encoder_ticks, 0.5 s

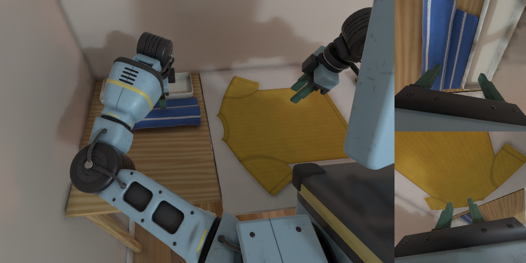R joints 134 15 -71 99 91 -92 16, 498 32 174, 18 28 -94, -93 37 -7, 35. L joints 123 59 -71 87 -102 92 116, 624 418 96, 30 3 -95, 95 0 30, 89. Torso joints 253. Base. Camera 68 358 612, 59 -6 -80, -10 -99 0
3573,2220,1240,3173,3088,997,2230,35,3451,2717,1241,3039,886,3092,3369,89,253,0,0,2048

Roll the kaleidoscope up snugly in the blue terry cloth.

3573,2220,1240,3173,3088,997,2230,35,3379,2886,1271,3282,866,2964,3461,86,253,0,0,2048
